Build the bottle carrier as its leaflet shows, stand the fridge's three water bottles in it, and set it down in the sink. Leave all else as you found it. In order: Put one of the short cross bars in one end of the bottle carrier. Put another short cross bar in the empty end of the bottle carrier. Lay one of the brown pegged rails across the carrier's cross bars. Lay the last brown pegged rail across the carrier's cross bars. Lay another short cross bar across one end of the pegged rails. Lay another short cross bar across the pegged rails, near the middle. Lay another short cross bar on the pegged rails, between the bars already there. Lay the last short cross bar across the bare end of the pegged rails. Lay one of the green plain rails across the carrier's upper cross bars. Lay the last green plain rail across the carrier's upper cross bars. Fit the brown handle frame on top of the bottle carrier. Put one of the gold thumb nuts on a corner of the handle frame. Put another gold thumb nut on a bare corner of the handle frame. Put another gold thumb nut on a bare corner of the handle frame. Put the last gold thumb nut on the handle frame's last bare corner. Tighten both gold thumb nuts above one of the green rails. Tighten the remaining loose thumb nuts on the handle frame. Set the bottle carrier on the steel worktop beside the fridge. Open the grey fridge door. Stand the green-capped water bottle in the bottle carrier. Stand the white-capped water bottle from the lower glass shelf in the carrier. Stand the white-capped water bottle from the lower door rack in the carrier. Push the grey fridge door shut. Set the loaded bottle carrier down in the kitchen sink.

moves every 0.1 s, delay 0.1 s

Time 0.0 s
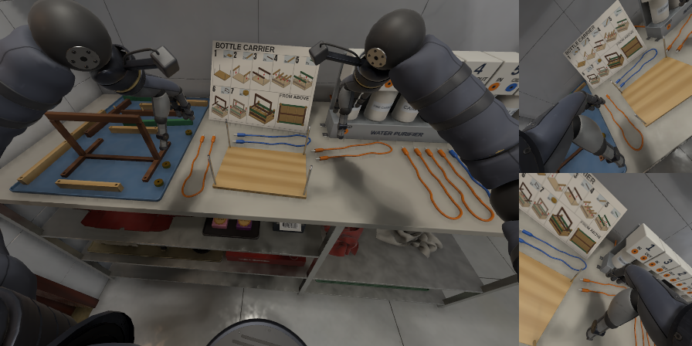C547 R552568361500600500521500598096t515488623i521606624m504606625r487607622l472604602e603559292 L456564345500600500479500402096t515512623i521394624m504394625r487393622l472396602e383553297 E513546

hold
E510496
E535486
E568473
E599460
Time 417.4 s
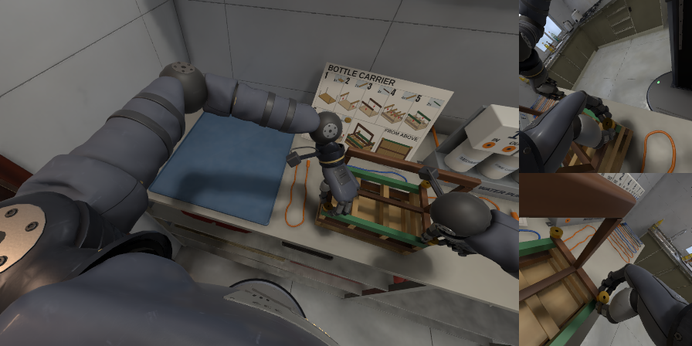C555 R612627288501600500600500503018t516530624i524562625m506564625r490543556l478541551e634573224 L550627311500600500447500585018t515469625i523435625m506436625r490457556l478458551e464558341 E525555

R500500499500494500500t500499500i500502500m500501500 L500500500500494500500t500501500i500499500m500499500
R500500500500489500500t500498500i500503500m500503500 L500500500500489500500t500502500i500497500m500497500
R500500500500482500500t500497500i500504500m500504500 L499500500501483500500t500503500i500496500m500495500
R500500499500475500500t500496500i500504500m500504500 L499500500501476500500t500506500i500495500m500494500r500501502l500501501
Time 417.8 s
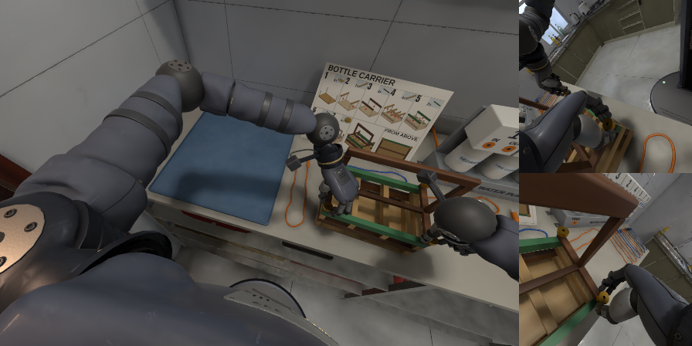C555 R612627288501600500599500515023t516528624i524565625m506566625r490543556l478541551e635572221 L550627311500600500437500578023t515471625i524433625m506434625r490457556l478458551e463557341 E525555

R500499499500476500500 L500499500500477499500i500498500m500497500r500501504
R500499499500486500500t500499500i500502500r500499502l500499502 L500499499499487499500t500503499l500502505
Rr500499504l500498505 Lm501500500r500501506l500501504
Rt499500500l500499504
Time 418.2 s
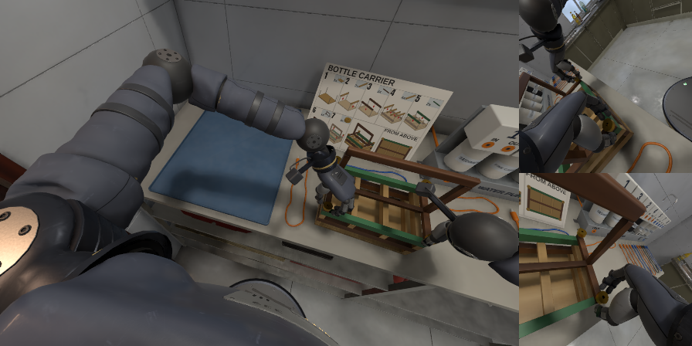C555 R612627288501600499591500541029t516525624i524568625m506569625r490542557l478541552e636569214 L550627311501600500420500560031t515476624i524430625m506430625r490459560l478460555e459553342 E525555

Rm501501500r500498506 Lr500501505l501500502
Ri499501500l501500502 Lr500500502
Rt500504500i499497500m500497500r500499505l501499504 Lt500497500i500503500m500504500r500500502l501501503
R499500500501501501500t500505500i500495500m500495500 L499499500501500501500t500496500i500505500m500505500
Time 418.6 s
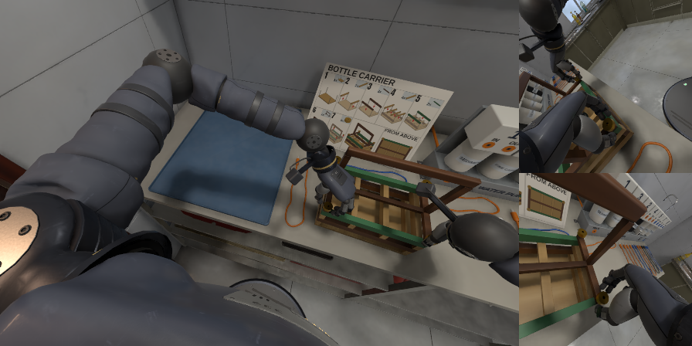C555 R612627288501600499591500541030t515525624i524569625m506570625r490540564l479540556e636568213 L550627311501600500420501560031t515476624i524430625m507430625r490460565l479461557e459553342 E525555

Rt500505500m500495500 Lt500496500i500505500m500505500l500500502
R500500500t500505500i500495500m500495500l500500501 L500500501500501501500t500497500i500505500m500505500
R500500500500501500500t500499500i500495500m500499500 Lt500497500i500505500m500503500
Rt500501500i500499500m500499500 L499500500500501500500t500497501i500500499m500500499
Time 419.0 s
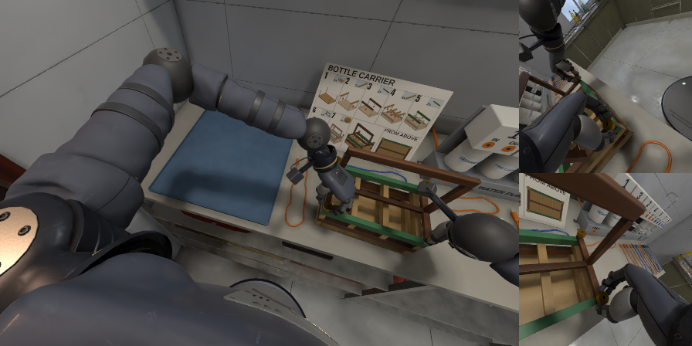C555 R612627288500600500592500540020t515529625i524564626m506565626r490540566l479539559e636568213 L550627311499600500420499560021t515472624i524436626m507436626r490460566l479461560e459552342 E525555

R499500500500502500500t500506498i499498499m500497498r500500499 L499500500500503500500t500501500i500502499m500502499e502497500
R499500499500509500500t501511497i499497499m500495498r500500497l501500498e500501509 L499500500500509500500t500496499i499504499m500504499r500500499l500500499e504504499
R500500500500517500500t501509498 L500500500500517500500t500492497i499507499m499507498r500500497l500500497
R500500500500522500500i499496499r500500497l501500497 L499500500500522500500t501489497i499508498m499507497l501500497
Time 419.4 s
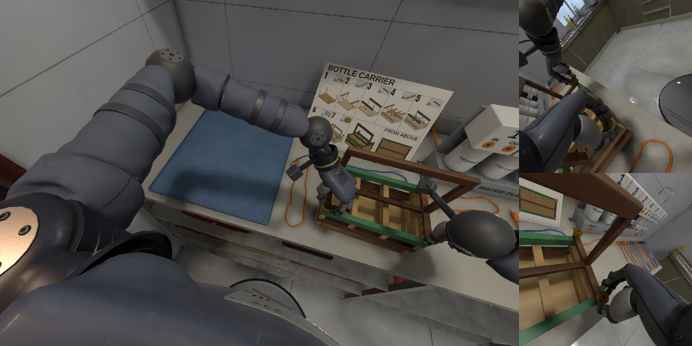C555 R611627288500600501595500531019t515530624i524564626m506564625r490540564l479539558e636569215 L550627311499600501426499567020t515471624i524436625m507436626r490460566l479461559e460553342 E525555

R500500500500523500500t502508498r500500497 L499500500500523500500m500506498r500500497
R500500500500516500500r500500497l501500497 L499500500500515500500t500491498r500500497l501499497
Rt504510498r500500497 L499500500500506500500t498491498r500500497
Rt505511497i499496498r500500497l500500498 Lr500500497l500500498
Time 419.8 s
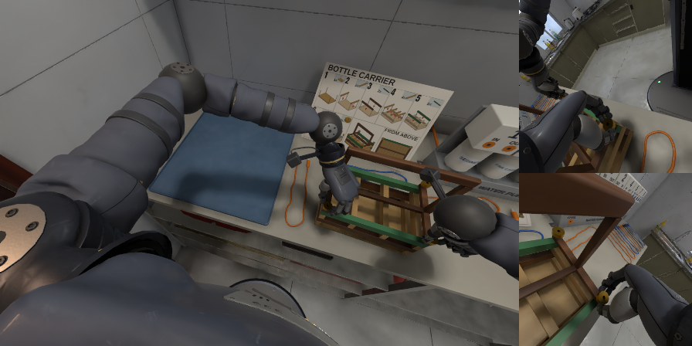C555 R611627288500600501600500505019t513529624i524563625m506563625r490540561l480539555e635572222 L550627311500600500446500584018t517470624i524437625m506438625r490460562l479460555e464558341 E525555

Rt505512496i499495498m500495498r500501497l500500498 Lr500500497l500500498
Rt504510498i499496499m500496499 L499500500t498493498i499506499m500504499
Rt502503500i500498500m500499500r500500501l501500500 Lt500497499i499502499m500501499r500500501l500499500
Rt500499500i500501500m500501500l500500501 Lt500501500i500499500m500499500l500500501
Rt500498500i500502500m500502500 Lt500502500i500498500m500498500
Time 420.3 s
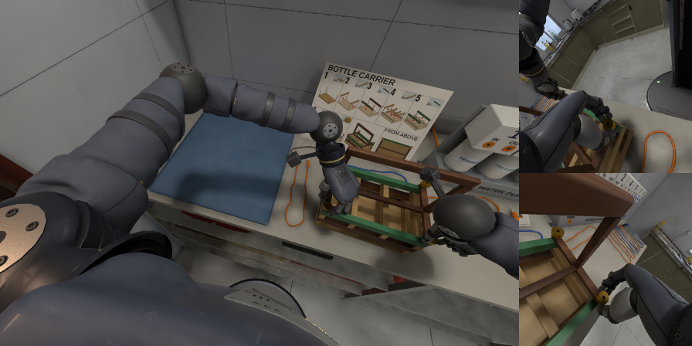C555 R612627288500600501600500505020t512529624i524563625m507564625r491540559l479539553e635572223 L550627311500600501446500584019t517471624i524436626m506437625r490460559l479460553e464558341 E525555

Rt500497500i500503500m500503500 Lt500503500i500497500m500497500
Rt500496500i500504500m500504500 Lt500504500i500496500m500496500
Rt502496500i500505500m500504500r500500502l501500502 Lt499503500i500496500m500494500r500500502l500500502
Rt502498500i500503500l500500502 Lt499502500m500496500r500499503l500501504
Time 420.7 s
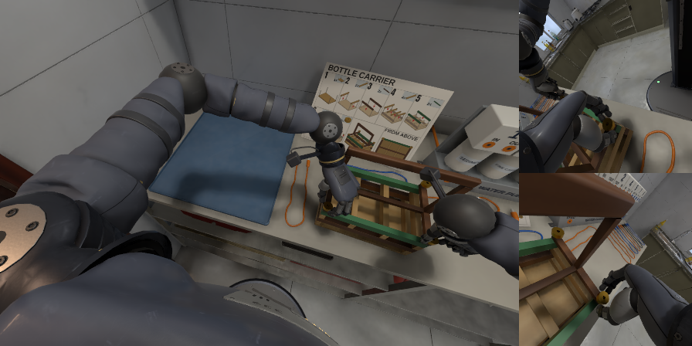C555 R612627288500600501600500505028t512525624i524567625m507568625r491540559l479539554e635572222 L550627311500600501446499584027t517474624i524432626m506433625r490460560l479460554e464558341 E525555

Lt499501500r500499503
Rt501500500r500500502l500500502 Li499500500r500500502
Lr500500502l501500502
Rt501500500r499500502l500500502
Rr499500502l500500502 Lr500500502l500500501
Rr500500502
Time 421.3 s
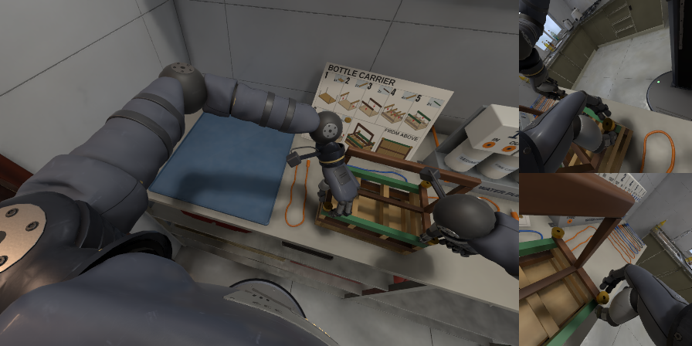C555 R612627288500600501600500505031t515524624i524569625m507570625r490540564l478539558e635572223 L550627311500600501446499584030t516476624i523430626m506430625r490459565l479461559e464558341 E525555

Rr500500502l500500502
Rr500500502
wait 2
Rt500498500i500503500m500503500 Lt499503500i500497500m500498500
hold
Rt500498500
Lt500501500
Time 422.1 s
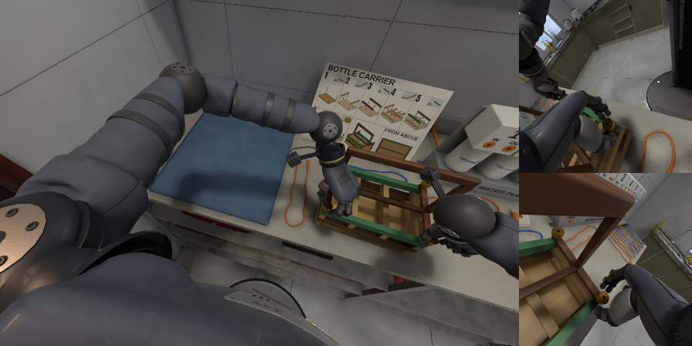C555 R612627288500600501600500505034t515522624i524571625m507572625r490540566l478539560e635572223 L550627311500600501446499584034t515478624i523428626m506428626r491460566l478461559e464558341 E525555

R501496500 L499496500
R502488499500499500500 L499488501500499500500e498491501
R513483497501493501500 L494483507499493500500e489488502
R533484494503483503500 L484485517497483500500e471489503
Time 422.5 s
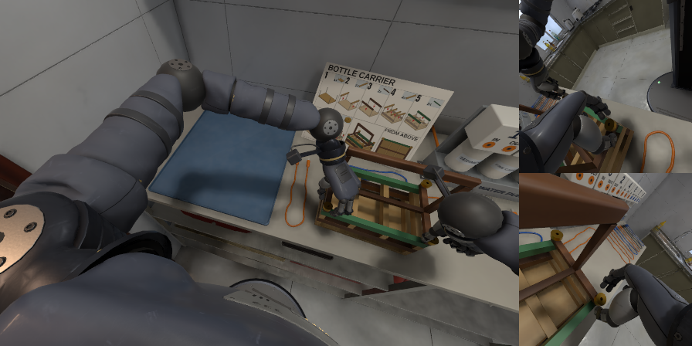C555 R612624288499600501600501507036t515522624i524572625m507572625r490540566l478539560e635572222 L549624311500600500445500583036t515478624i523427626m506428626r491460566l478461559e463557341 E525555

R548488492505475505500 L476490524495474500500e457490503
R553492492506471506500e497468428 L472495527494470501500e452492501
R548494497507469506500 L473496527494469500500e453491497
R539494507507469505500 L474497526495470500500
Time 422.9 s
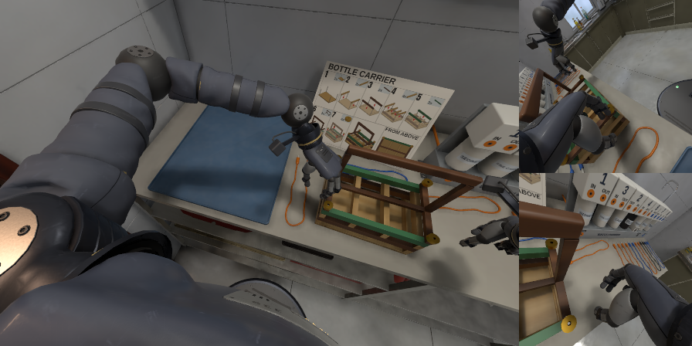C555 R632619286491599505591506542036t515522624i524572625m507572625r490540566l478539560e636560198 L539619322500600493418504557036t515478624i523427626m506428626r491460566l478461559e448552342 E525555

R526496518506469504500 L477499524496470500500
R513495530506469503500 L486497524497469500500
R501495539506468503500 L500498523496469500500
R493496546505468503500 L518499522495470500500e515477502
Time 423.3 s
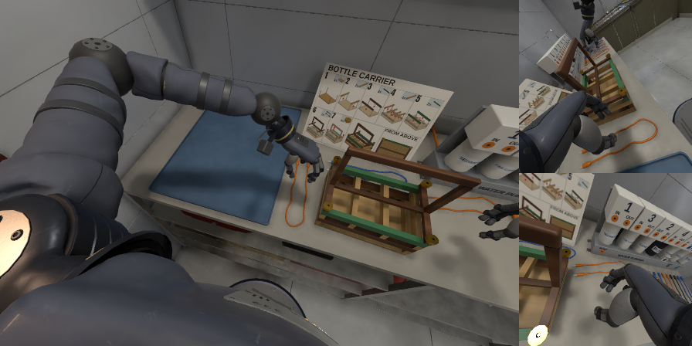C555 R640618295481598507562506578036t515522624i524572625m507573625r490540566l478539560e635555191 L532619332505599489401507515036t515478624i523427626m506428626r491460566l478461559e432548339 E525555

R489496549505469503500 L530500521495470501500e531473504
R487498548504470503500 L535500521495470501500e534487505
R485501545503470502500 L536501521494470500500e531501504
R483503544503469502500e497515553 L536500521494470499500e531510504
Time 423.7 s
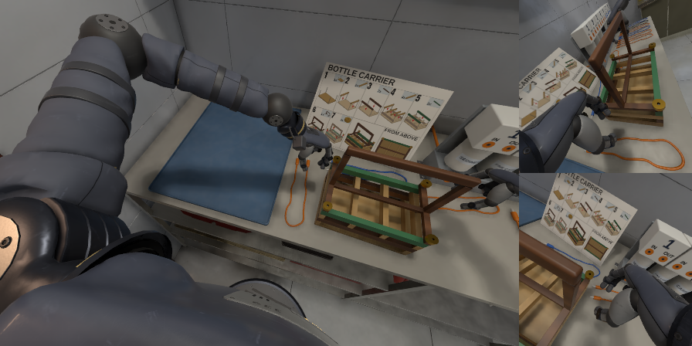C555 R635617315474597503521503598036t515522624i524572625m507573625r490540566l478539560e637562207 L544619340510598484404505471036t515478624i523427626m506428626r491460566l478461559e441540340 E525555

R482507538502472501500 L535500522495469500500e531514503
R486506528502479500500 L536500522495469500500e532516502
R491507515501486500500 L533501519495472499500e534513500
R496503505 L525500513496479499500e526509499
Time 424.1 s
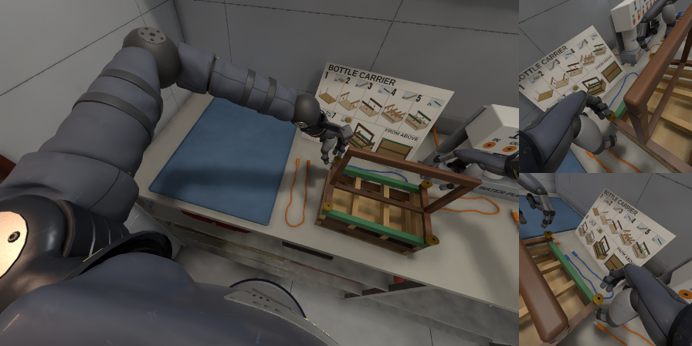C555 R628619328473596495485501599036t515522624i524572625m507573625r490540566l478539560e635567227 L560619349518597482425501433036t515478624i523427626m506428626r491460566l479461559e455545341 E525555

L515500507498487500500
R500499499 L506500503
L500501501500498500500
hold
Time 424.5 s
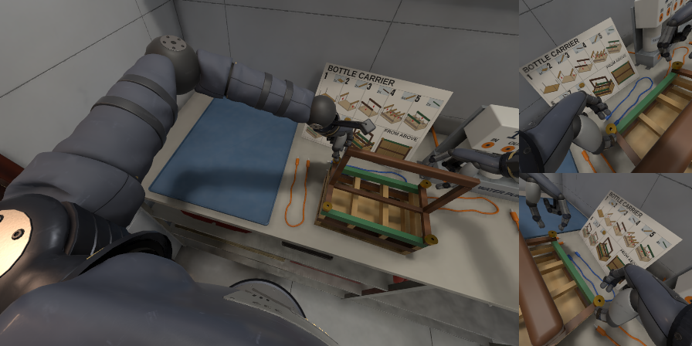C555 R628620329473596495482500598036t515522624i524572625m507573625r490540566l478539560e634568231 L565620352521596482437500422036t515478624i523427626m506428626r491460566l479461559e463547342 E525555

hold
hold
hold
hold
hold
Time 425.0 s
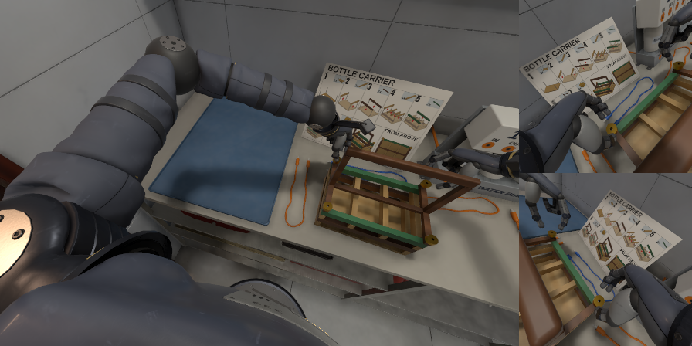C555 R628620329473596495482500598036t515522624i524572625m507573625r490540566l478539560e634568231 L565620352521596483438500422036t515478624i523427626m506428626r491460566l479461559e463547341 E525555

R499504500t500503500i500499500m500499500 L499504500t500498500i500502500m500502500
R499508500500499500500t501507499i500497499m499497499r500500498l501501498 L498508499t500494499i500504499m500504499r500500498l500500499
R500511500t500503500i500499500m500498500r500500499l501500499 L498511499t500498500i500502500m500502500r499500500l501500500
R500512500t500498500r500500501 L499512499t500501500m500499500
R499512500r500500501l500500501 L500512500i500499500r500500501l500500501
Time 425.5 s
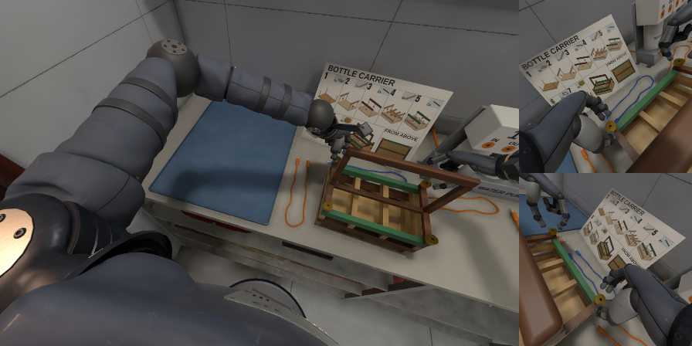C555 R628622329473596495482500598029t515526624i524570625m506570625r490540565l479539559e634570231 L565622352521596483437500422029t515475624i523430625m506431625r490460565l479461559e462549342 E525555

R499510500 L500509500
R500505500 L500505500
hold
hold
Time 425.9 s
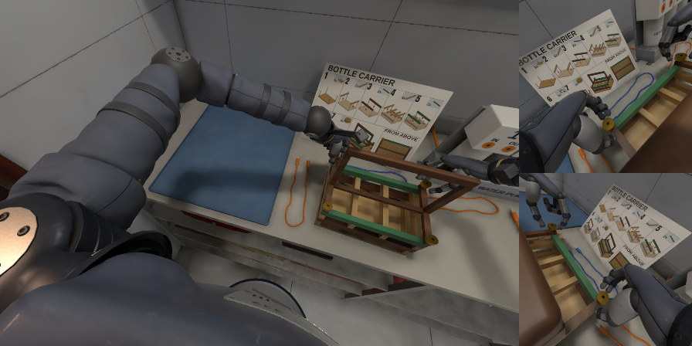C555 R628627329473596495482500598033t515523624i524571625m507570625r490540566l479539560e633571231 L564626352521596482437499422033t515477624i523429625m506429625r490460566l478461560e463552341 E525555

hold
Rt500505500i500495500m500495500 Lt500496500i500504500m500505500
R500500500500501500500 L500500500501501500500
Ri500495500m500495500 Lt500496500i500504500m500505500
R500500500500501500500t500504500i500495500m500495500 L500500500500501500500t500497500i500505500m500505500
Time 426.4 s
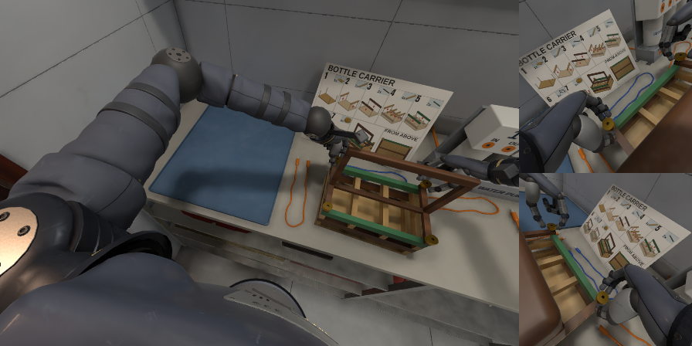C555 R628627329473596495482500598025t515527624i524567625m507566625r490540566l479539560e633571231 L565627352521596483437500422026t515474624i523433625m506433625r490460566l478461560e463552341 E525555

R500500500500501500500i500495500m500495500 Lt500497500m500505500
R500501500500503500500t500499500i500495500m500495500 L500501500500503500500t500497500i500505500m501500500
R500501499500510500500t500501500i500499500m500499500 L500501500500510500500t500499500i500501500m500501499
R500501498500517499500t500507498i499498499m499498498r500500499l500500499 L499501500500517500500t500496499i500502499m500504498r500500499l501500499
